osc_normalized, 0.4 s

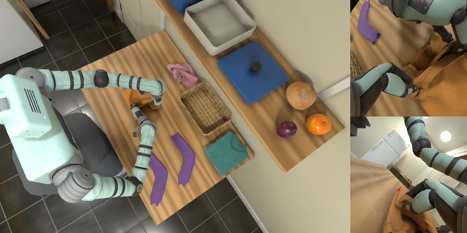R 405 39 43, 1 57 -82, 4 82 57, 0, tips 13 38 102, 18 49 106, 3 46 105. L 538 38 42, 1 59 -81, 0 81 59, 0, tips 16 -34 104, 16 -48 105, 3 -42 103. Base. Camera 310 -401 1221, 23 22 -95, 85 -53 8

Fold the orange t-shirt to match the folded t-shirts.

[0.000, -0.038, 0.006, -0.128, 0.000, -0.002, 0.50, -0.004, -0.083, 0.011, 0.000, 0.063, 0.006, -0.001, 0.053, -0.001, 0.000, -0.040, 0.003, -0.140, 0.004, 0.006, 0.53, -0.007, 0.071, 0.010, 0.000, -0.059, 0.007, -0.001, -0.044, 0.004, 0.000, 0.000, 0.000]
